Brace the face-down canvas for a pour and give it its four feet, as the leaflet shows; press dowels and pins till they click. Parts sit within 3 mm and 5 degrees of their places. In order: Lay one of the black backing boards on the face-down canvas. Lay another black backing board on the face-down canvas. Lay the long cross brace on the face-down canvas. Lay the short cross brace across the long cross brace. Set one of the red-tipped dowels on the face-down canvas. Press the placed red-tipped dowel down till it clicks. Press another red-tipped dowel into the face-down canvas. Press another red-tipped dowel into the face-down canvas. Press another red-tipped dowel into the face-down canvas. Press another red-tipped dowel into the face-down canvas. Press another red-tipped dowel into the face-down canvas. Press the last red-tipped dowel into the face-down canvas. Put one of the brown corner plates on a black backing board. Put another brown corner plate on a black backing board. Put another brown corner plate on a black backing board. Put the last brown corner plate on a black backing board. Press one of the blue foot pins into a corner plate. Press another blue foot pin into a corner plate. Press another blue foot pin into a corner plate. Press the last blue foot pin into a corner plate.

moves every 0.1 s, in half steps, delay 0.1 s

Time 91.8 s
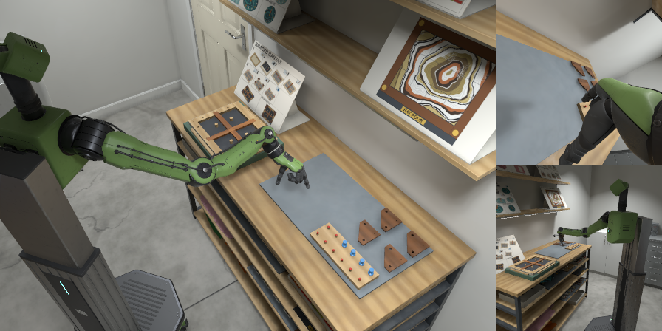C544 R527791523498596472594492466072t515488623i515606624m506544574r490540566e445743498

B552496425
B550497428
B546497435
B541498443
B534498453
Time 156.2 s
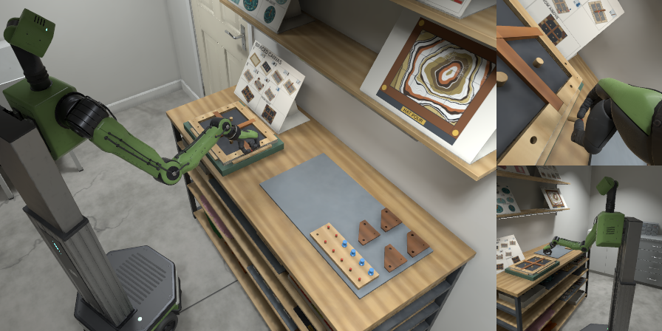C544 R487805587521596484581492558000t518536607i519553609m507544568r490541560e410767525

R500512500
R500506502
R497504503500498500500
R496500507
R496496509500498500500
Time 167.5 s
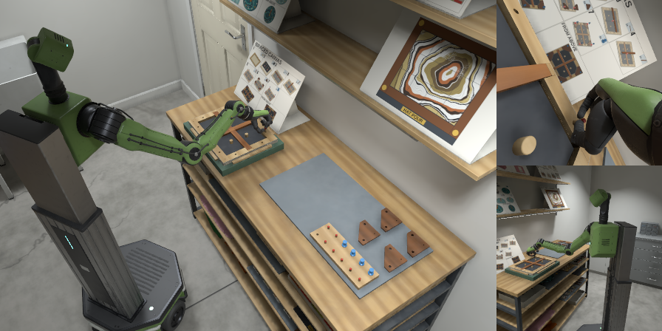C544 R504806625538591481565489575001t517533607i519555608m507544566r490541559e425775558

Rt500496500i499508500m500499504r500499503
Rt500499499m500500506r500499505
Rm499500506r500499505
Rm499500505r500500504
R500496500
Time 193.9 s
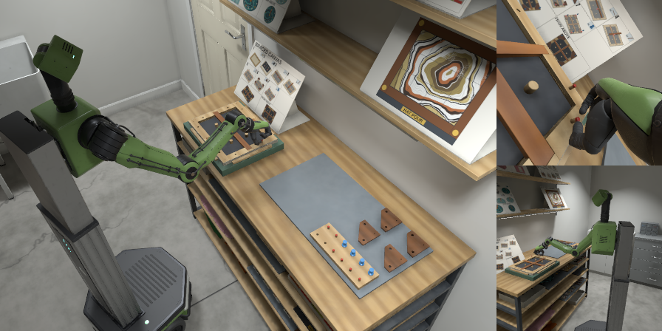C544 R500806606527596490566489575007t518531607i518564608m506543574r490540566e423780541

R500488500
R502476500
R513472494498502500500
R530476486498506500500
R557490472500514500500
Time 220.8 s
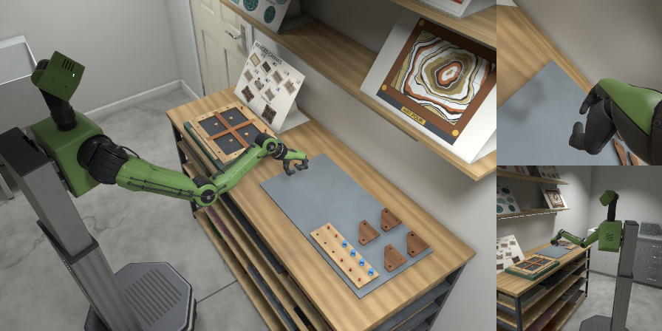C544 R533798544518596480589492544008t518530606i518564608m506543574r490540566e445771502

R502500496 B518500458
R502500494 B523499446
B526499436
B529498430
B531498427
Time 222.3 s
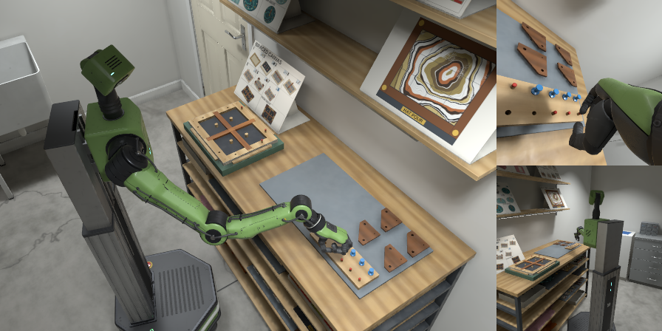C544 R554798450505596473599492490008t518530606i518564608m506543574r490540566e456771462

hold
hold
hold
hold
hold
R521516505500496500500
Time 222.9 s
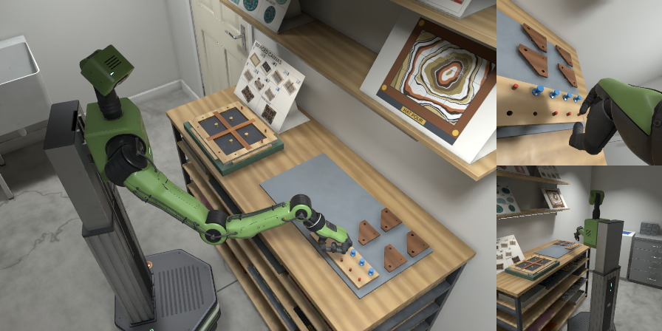C544 R554798451505596473599492490008t518530606i518564608m506543574r490540566e456771462

R540534511500490500500
R541548514500490500500
R529556512500492500500
R514552509499494498500
R504542503499496498500
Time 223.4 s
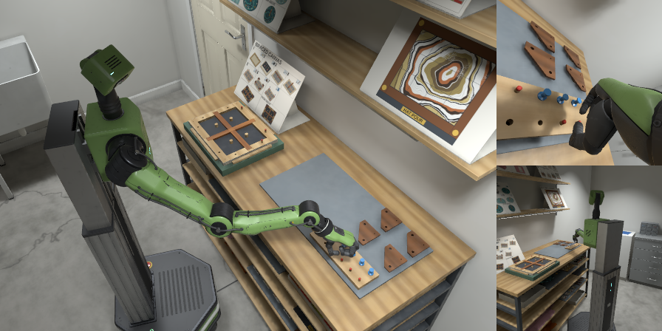C544 R562808453506596474600493497008t518530606i518564608m506543574r490540566e461766466

R500532500
R500522500
R501516502
R499512503500498500500
hold
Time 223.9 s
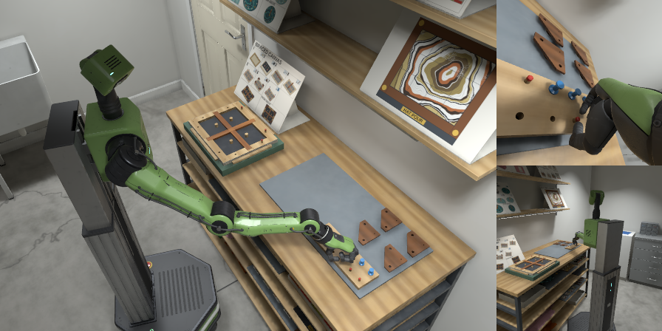C544 R562816453507596474600493499008t518530606i518564608m506543574r490540566e461766467

R500502500
hold
hold
Rt500504500i501496500
Rt500505500i501495500
hold
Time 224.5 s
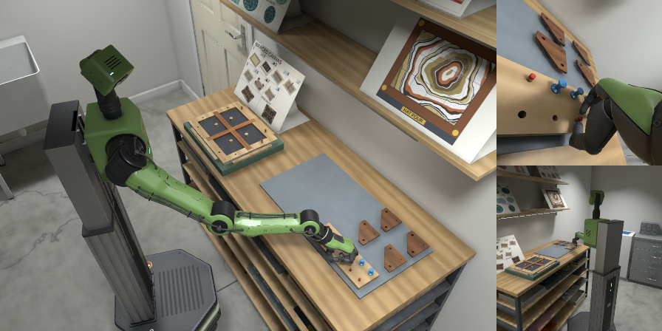C544 R562817453507596474600492500005t518532606i518562608m506543574r490540566e462766467

Ri500495500
Ri500495500
Rt500501500i500495500
Rt500502500i501495500
Rt500500499i500499499
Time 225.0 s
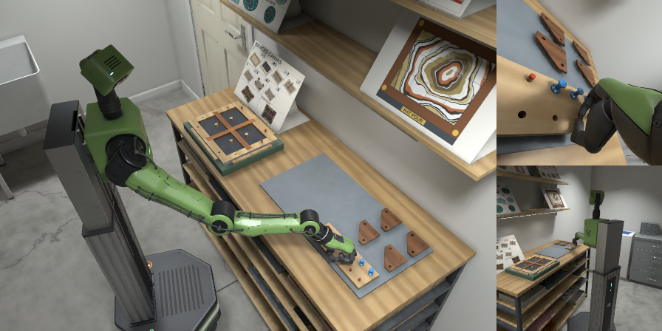C544 R562817453507596474600492500000t518535606i519556608m506543574r490540566e462766467

Rt501503498i501496497m500500498r500500498
Rt501506496i501494495m500500497r500500497
R500498500
R498490501t500507497i501494497m500500497r500500497
R498478501m500500497r500500497
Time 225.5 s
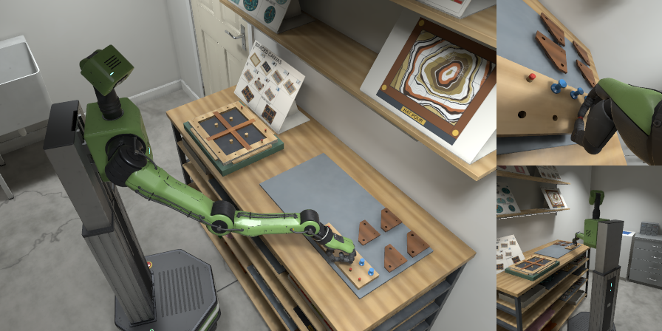C544 R562816453507596474600493500000t518536605i519554607m506543571r490540563e461766467

R500466500500500500500m500500497
R499456498498502501500t501507497i501493497m500500497r500500497
R492440497498504501500m500500497
R481428499500506500500m500500497r500501497
R467426497502510499500
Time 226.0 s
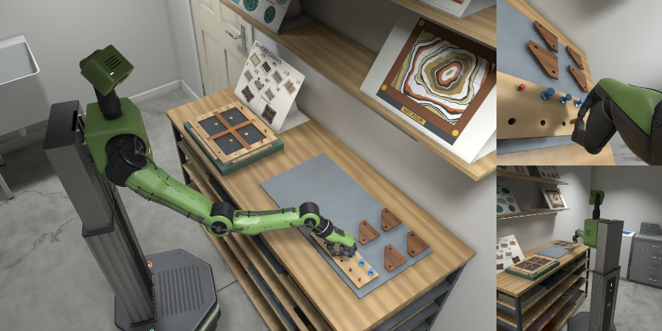C544 R561806453507596473600493498000t517536606i519554608m506544567r490540559e461767466

R458432497502512499500m500501498
R470460498m500501498r500501499
R488488499
hold
Rr500501499
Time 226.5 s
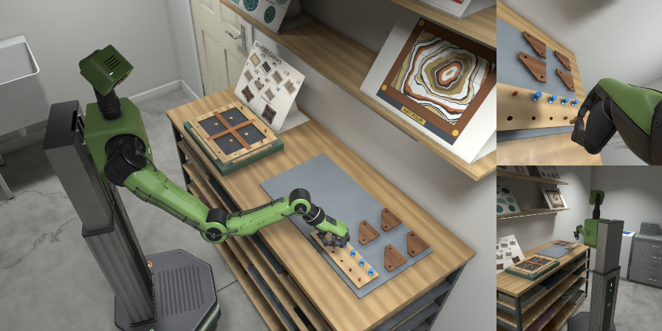C544 R554793453506596473599492491000t517536606i519554608m506545563r490542557e457770462

hold
R500498500 B500500504
B499500510
B498500518
B497500525
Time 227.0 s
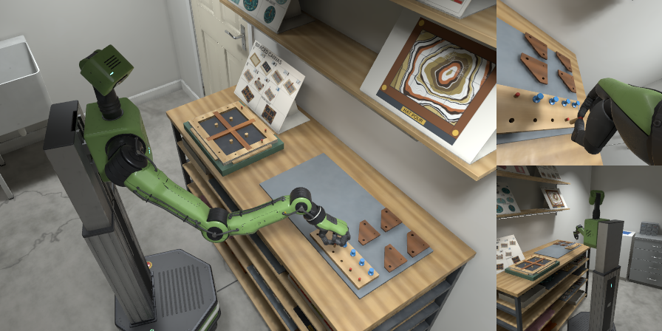C544 R555793455506596474599492493000t517536606i519554608m506545563r490543556e458770464

R499500503 B497500533
B497500539
R501500502 B496500545
R501500502 B495500551
B494500557
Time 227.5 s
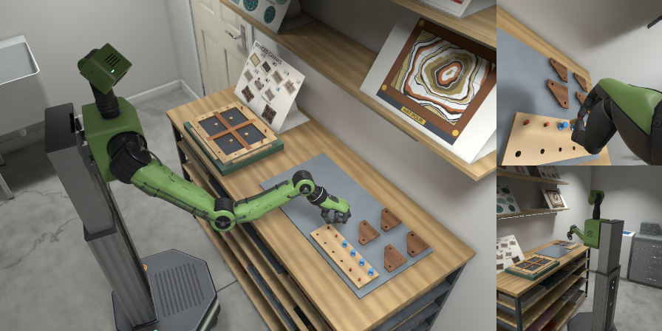C544 R560793480509596475600492506000t517536606i519554608m506545563r490543556e463770476

R499498503 B494500562
B494500566
B493500571
B493500574
R498500500500500500500 B492499578
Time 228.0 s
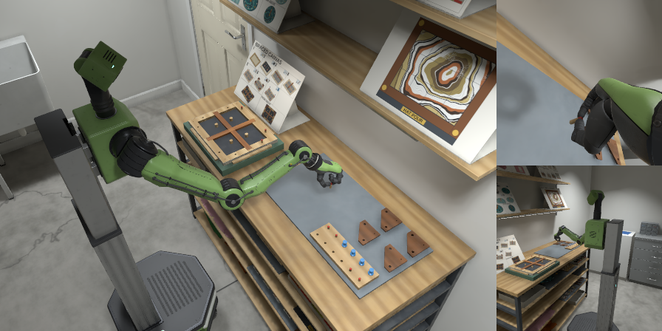C544 R561793526515596478595492530000t517536606i519554608m506545563r490543556e468770499

B492499580
B492499582
B492499582
B492499583
R500498502 B492499583
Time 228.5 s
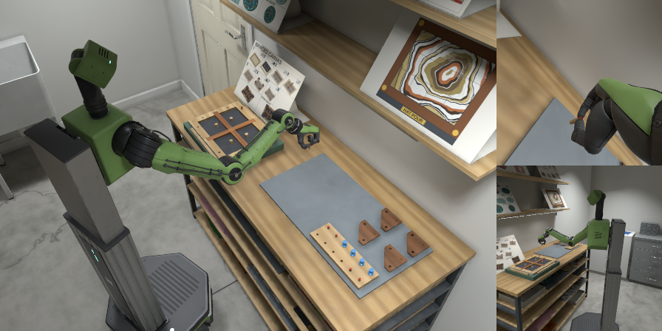C544 R546793583521596483582492557000t517536606i519554608m506545563r490543556e466770529

R499498502 B492499583
B492499581
B493499579
B493499576
B493499572
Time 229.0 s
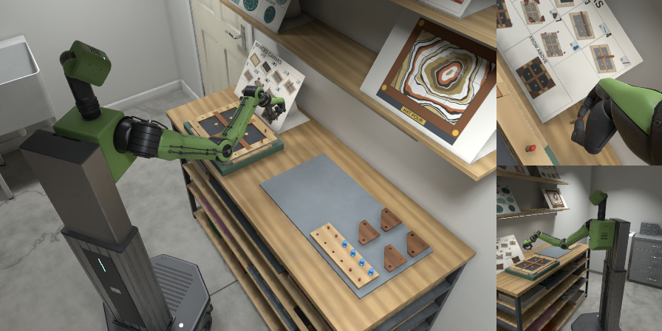C544 R511793638525596491558492581000t517536606i519554608m506545563r490543556e451769562

B493499568
B494499564
R501500498 B495499559
B495499554
R500500500 B495500548
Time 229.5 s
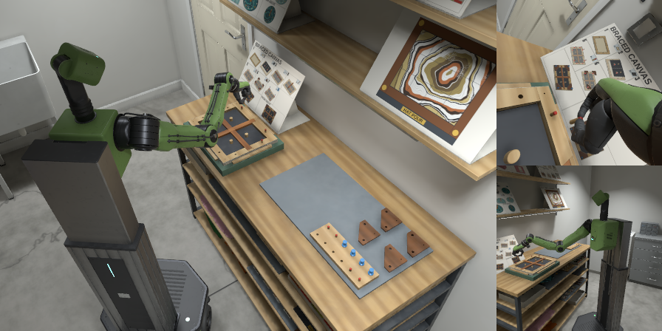C544 R474793668527596498536492593000t517536606i519554608m506545563r490543556e436770580

B496500542
B497500535
R500500500 B497500529
B498500522
R502500499 B499500515
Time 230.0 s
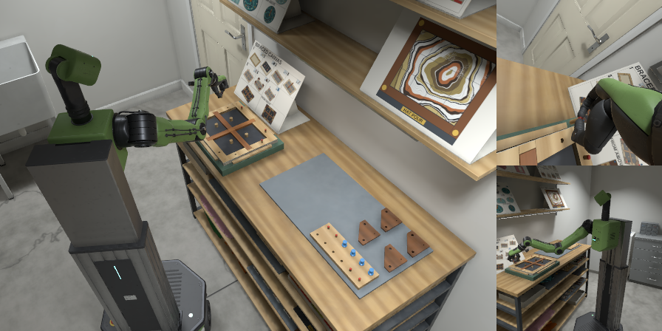C544 R452793680527596501524492597000t517536606i519554608m506545563r490543556e428770586

R502500499 B500500507
hold
hold
hold
hold
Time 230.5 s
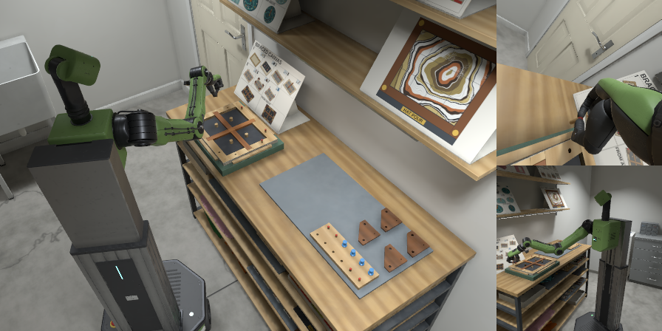C544 R448793683527596502521492597000t517536606i519554608m506545563r490543556e426770588

R524506486500506497500
R548514471500512497500
R554518469502512496500
R548522471502510496500
R529528482500506497500
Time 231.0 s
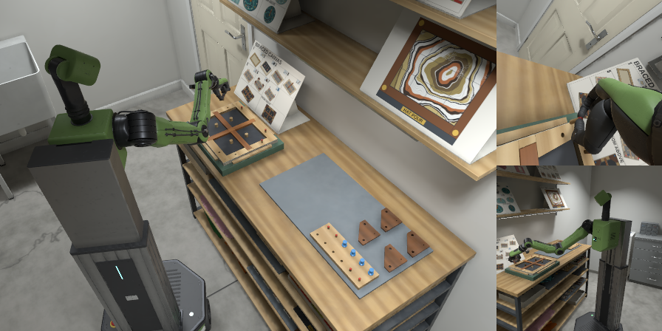C544 R457796677530596501528490596000t517536606i519554608m506545563r490543556e430772584

R511530492
R503520498t502507497
R502506499
hold
hold
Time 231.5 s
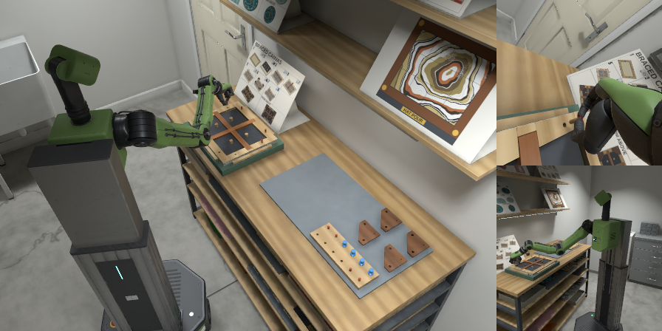C544 R460801675530595500530490595000t518536606i519554608m506545563r490543556e432774581

R500506497
R500514497
R502514499
R500512500
R497510500500498500500
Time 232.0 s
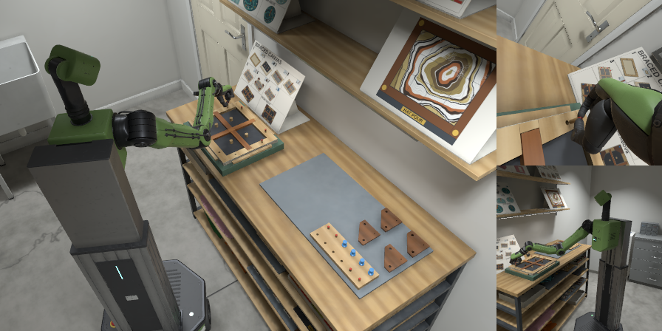C544 R460804675530595500529490595000t518536606i519554608m506545563r490543556e432774580

R497508500
R500508500
R500508500
hold
hold
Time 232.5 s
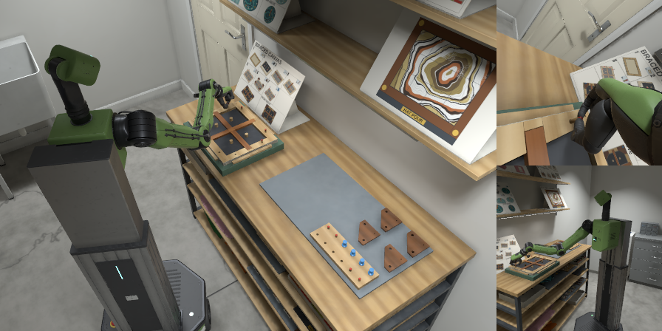C544 R460805675530595501529490595000t518536606i519554608m506545563r490543556e432775579

hold
hold
R500504500t502510495i502491495
Rt502511494i502490494
R500506500t502512494i502489494
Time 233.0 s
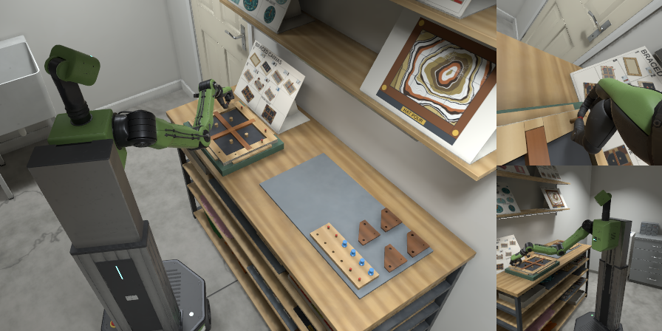C544 R460806675530595501529490595000t518537606i520554608m506545563r490543556e432775579

R500508500
R500508500
hold
hold
Rt503516491i503484490
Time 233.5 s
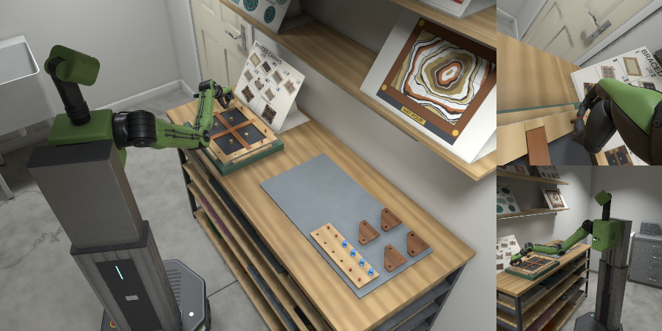C544 R460806675530595501529490595000t518537606i520555608m506545563r490543556e432775580

Rt503519489i503482488
R502510499t504519488
R503514500i504482487
R504518499
R503522498
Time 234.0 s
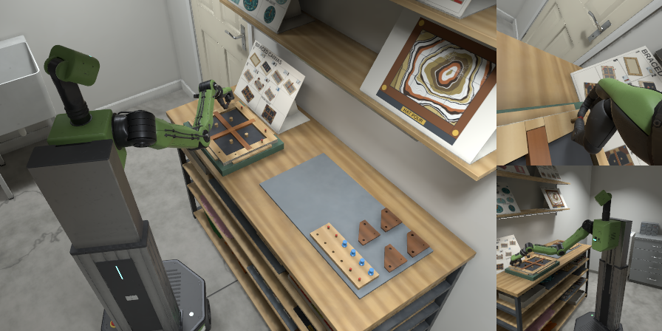C544 R460806675530595501528490595000t518537605i519554608m506545563r490543556e432775579

R503526498497498500500
R503528498
hold
hold
R504514499
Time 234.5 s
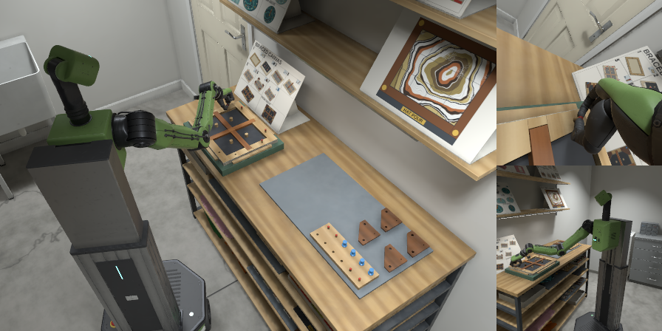C544 R460808675531595502528489596000t518537605i519555608m506545563r490543556e432775579

R503508500
R501504502
hold
R500502500
hold
hold
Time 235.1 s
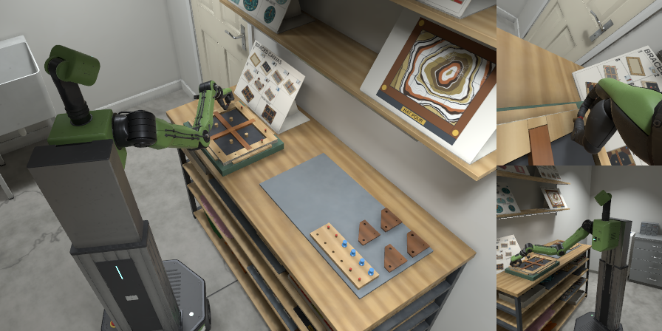C544 R460808675530595501528491596000t518537606i519554608m506545563r490543556e432775579

Rt502515492i503486491
Rt501505497i501495497
Rt500499500i500501500
Rt500498500i500502500
Rt500496501i499503500
Rt500495501i499504500
Rt500493501i499508500m500499505r500498504
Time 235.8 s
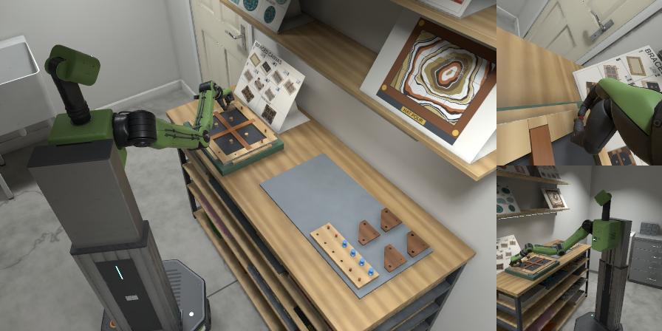C544 R460808675530595500528491596002t518534606i518557608m506545563r490543556e432775579

Rt500497500m500500506r500497506
Ri500504500m500500506r500497507
Rt500501500m500500506r500499506
Rm500499505
R500492500r500501503
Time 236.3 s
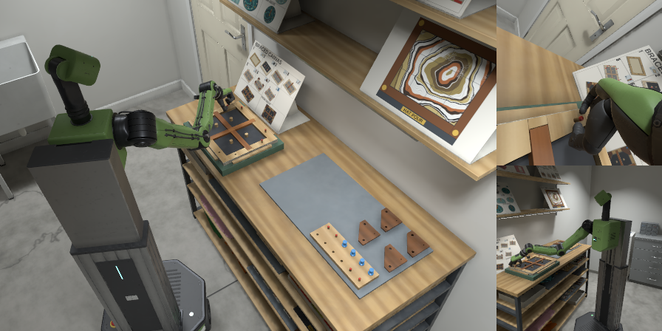C544 R460808675530595501528491596009t518530606i518564608m506544571r490539564e432775579

R500484500m500500502
R500486500
hold
R500500500500500500500
hold
R500498500
R500490500
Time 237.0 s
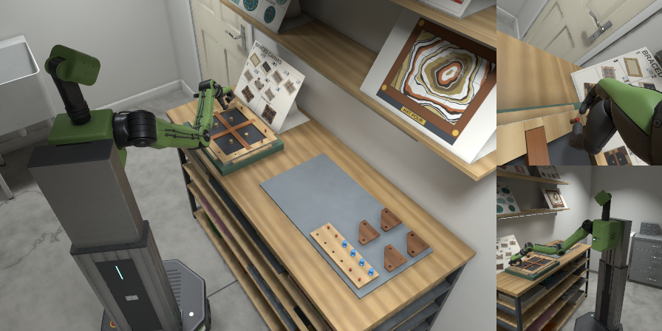C544 R460806675531595501528490596009t518530607i518564608m506543574r490540566e432775580

R500482500
R502474499500502500500
R508470494500504500500
R526476484498512501500
R542484476499522506500
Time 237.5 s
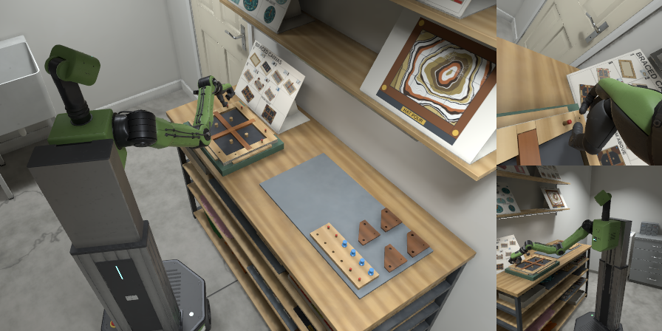C544 R461800674531595500531490595009t518530607i518564608m506543574r490540566e434773580

R548490471500526507500
R548492471501526504500
R531496481500516503500
hold
hold
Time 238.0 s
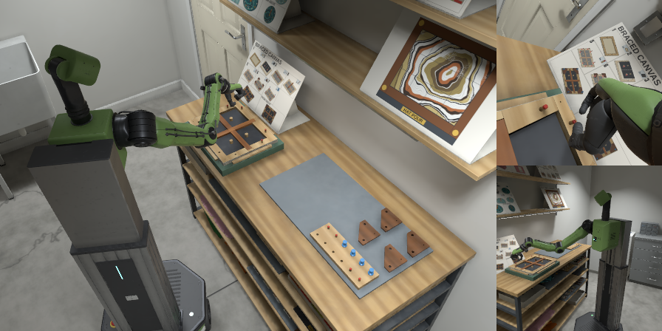C544 R472798668526596494548492587009t518530607i518564608m506543574r490540566e439771579

hold
B498500498
B494500489
B487500476
R504498495 B480501464
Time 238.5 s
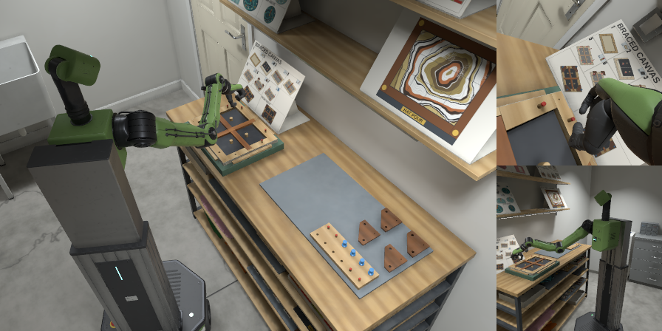C544 R475798664526596493550493586009t518530607i518564608m506543574r490540566e442771573

B474501453
B469502444
R499498498 B465502436
R500498497 B462502431
R500498497500502500500 B460503427
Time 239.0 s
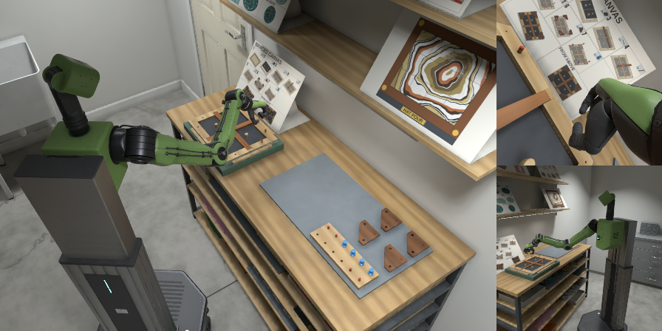C544 R505798620525596488567492574009t518530607i518564608m506543574r490540566e454771535

B458503424
R498498499 B458503426
B459503428
B462503432
B465502438
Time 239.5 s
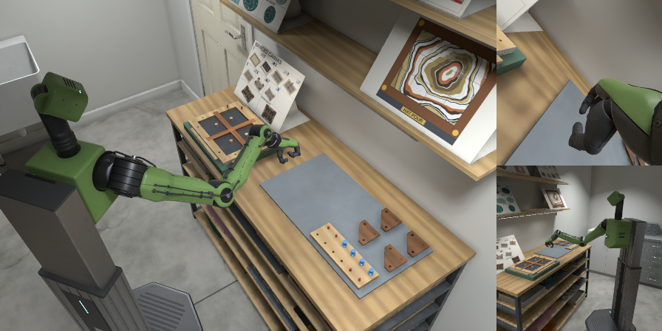C544 R528798557520596482584493554009t518530607i518564608m506543574r490540566e458771493

B469502446
R499500504 B474502454
B481501466
R499500504500500500500 B487501479
R500502506 B494501489
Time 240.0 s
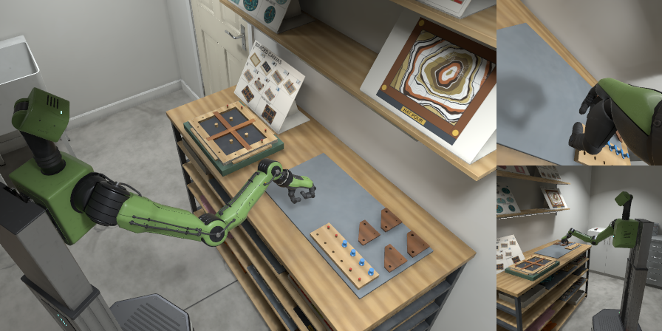C544 R534798505516596479593492536009t518530607i518564608m506543574r490540566e452771456

R500502506 B502501491
B512500482
R502502501 B522500465
R503504497 B531499450
B537498438
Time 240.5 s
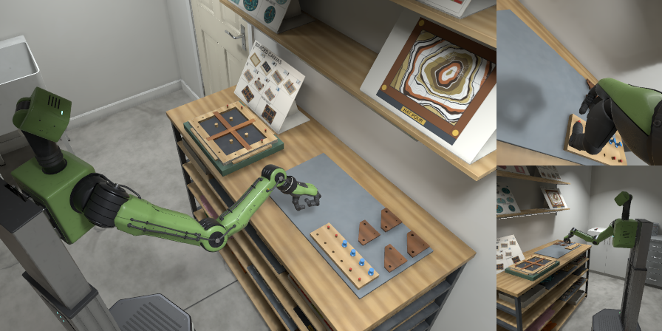C544 R541797495515596477595492529009t518530607i518564608m506543574r490540566e457771452

R502502498 B542498430
B545497428
B545497427
B542497431
B537498440
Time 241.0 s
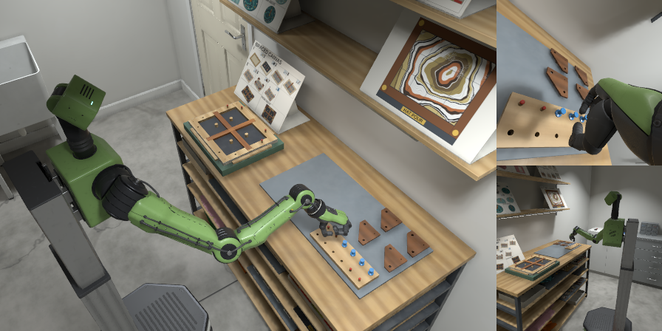C544 R559798464509596474600492506009t518530607i518564608m506543574r490540566e467771443

B531498451
R498496500 B522499464
B512499481
R496496501
R496496503
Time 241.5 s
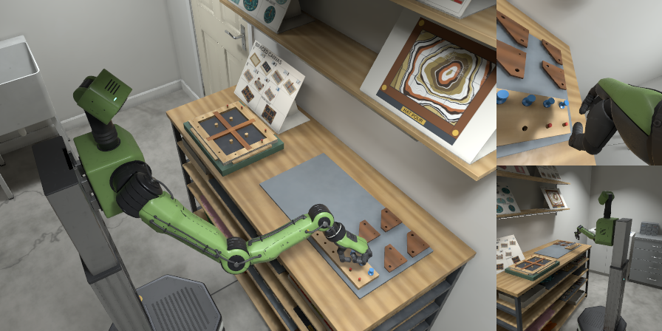C544 R568798439504596474599493489009t518530607i518564608m506543574r490540566e473771434

hold
R500500500
hold
hold
hold
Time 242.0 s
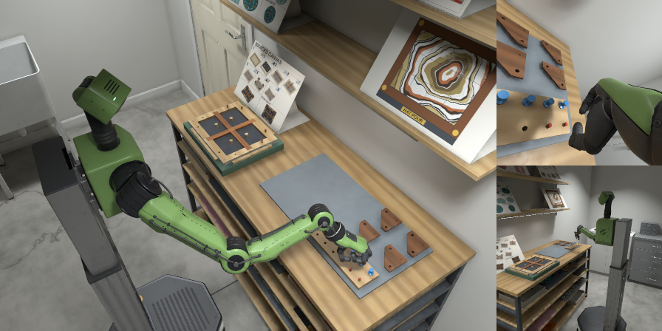C544 R568798440504596474599493490009t518530607i518564608m506543574r490540566e473771434

R500520512500494500500 B500500500
R502542522500488500500
R502556518500490500500
R501556506500492500500
R498550500
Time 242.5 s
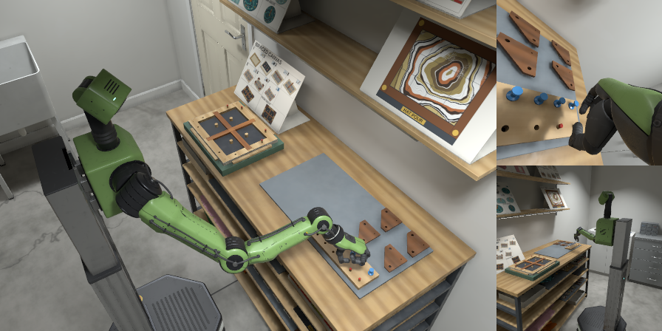C544 R568807444506596474600493496009t518530607i518564608m506543574r490540566e471774436

R498538500500496498500
R500526502
R500520502500498500500
R498516500
R498510500
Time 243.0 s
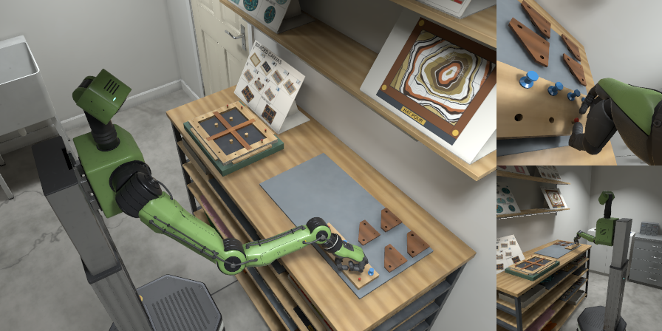C544 R568815444507596474600492499009t518530607i518564608m506543574r490540566e469775437

hold
R500500500
R500500500
hold
Rt499504500i500495500
Rt499505500
Ri500495500
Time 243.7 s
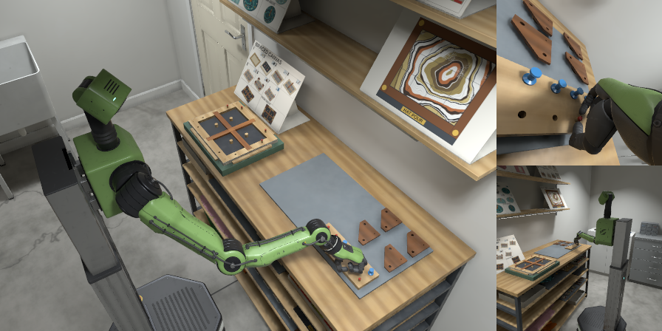C544 R568817443507596474600492500004t517533607i518561608m506543574r490540566e469776437

Ri500494500
Ri501494500
Rt501502500i501494500
Rt500501500i500497499
Rt500501498i500497498r500500499
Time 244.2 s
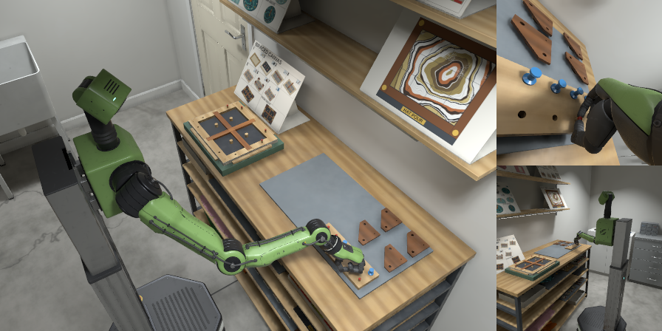C544 R568817443507596474600492500000t517535607i519555609m506543574r490540566e469776437

Rt501504497i501495496m500500497r500500497
Rt501507495i501493495
R500498500m500500497r500500497
R500488500t501507497i502493497m500500497r500500497
R500476502m500500497
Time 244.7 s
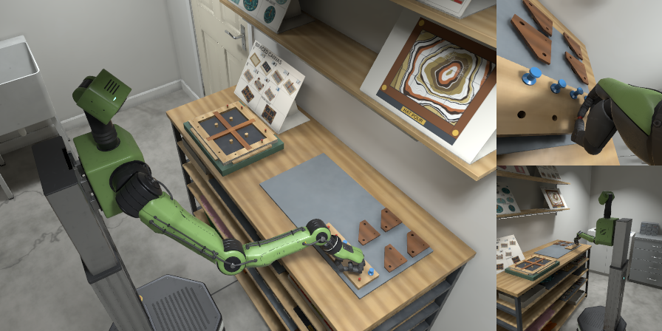C544 R568816443507596474600493499000t518536605i519554607m506543571r490540563e469776437

R498462502498500498500i501493497m500500497r500500497
R499450506m500500497r500501497
R502444528498494500500
R503444556498486502500m500500497r500501497
R504450581500482502500
